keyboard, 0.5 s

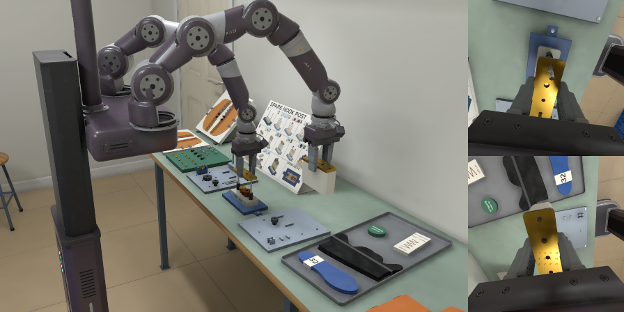R 252 483 1175, 0 100 1, -88 0 -48, 39. L 46 613 1425, 0 100 0, -88 0 -47, 39. Base. Camera 742, 0 36 93, 100 -1 0

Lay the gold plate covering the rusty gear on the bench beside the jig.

R> x39 L> a1 r68 s1 x39
